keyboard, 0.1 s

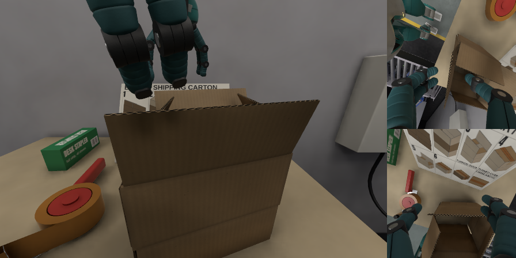R -40 -10 392, -6 98 17, 92 -1 39, 114, tips 0 -66 145, 12 65 147, -12 65 147. L -36 -5 128, 23 97 8, -38 1 92, 51, tips 0 35 145, 12 -33 146, -12 -34 146. Base. Head 0 20. Camera 301, 0 34 94, 100 0 0

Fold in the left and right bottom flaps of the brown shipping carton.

R> f1 L> a1 s2 k1 q4 l1
